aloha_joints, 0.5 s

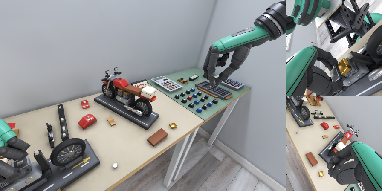R joints 122 80 -72 105 118 -88 -22, 467 -301 287, 0 0 -100, 58 82 0, 0, tips 16 43 124, 24 53 126, 6 50 125, -10 42 60, -21 40 55. L joints 96 66 -75 106 130 -94 -114, 435 195 108, 14 -31 -94, 88 48 -2, 24, tips 17 -26 124, 24 -65 125, 6 -65 125, -10 -43 56, -22 -41 51. Torso joints 130. Base. Camera 218 -24 423, 80 -24 -54, -24 -97 7
[1.683, 1.149, -1.306, 1.846, 2.275, -1.644, -1.996, 0.25, 0.017, -0.026, 0.124, 0.024, -0.065, 0.125, 0.006, -0.065, 0.125, -0.010, -0.043, 0.056, -0.022, -0.041, 0.051, 2.138, 1.390, -1.257, 1.825, 2.060, -1.533, -0.378, 0.00, 0.016, 0.043, 0.124, 0.024, 0.053, 0.126, 0.006, 0.050, 0.125, -0.010, 0.042, 0.060, -0.021, 0.040, 0.055, 0.130, 0.000, 0.000, 0.000]

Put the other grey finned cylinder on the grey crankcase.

[1.673, 1.149, -1.309, 1.844, 2.268, -1.637, -2.005, 0.09, 0.018, -0.049, 0.117, 0.022, -0.053, 0.121, 0.005, -0.054, 0.121, -0.010, -0.043, 0.056, -0.021, -0.042, 0.052, 2.137, 1.388, -1.257, 1.824, 2.059, -1.533, -0.378, 0.00, 0.016, 0.046, 0.123, 0.024, 0.052, 0.125, 0.006, 0.048, 0.124, -0.010, 0.042, 0.060, -0.021, 0.040, 0.054, 0.130, 0.000, 0.000, 0.000]
